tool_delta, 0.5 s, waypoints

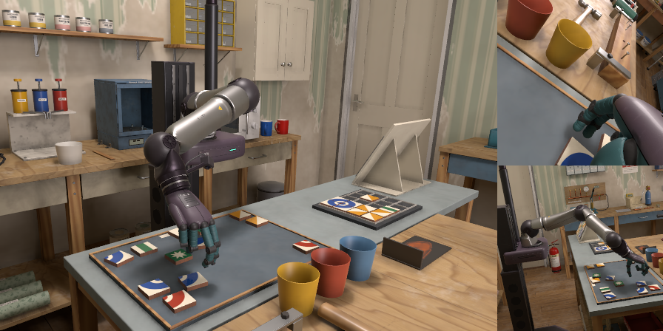R -93 389 771, 1 100 0, 66 -1 -75, 55, tips 15 11 124, 24 81 125, 6 82 126, -10 41 66, -21 39 60. Base. Camera 1311, 1 24 97, 100 -3 0

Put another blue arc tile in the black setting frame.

R397491519501499500501t500500500i500501500m500500500r500500500l500500500
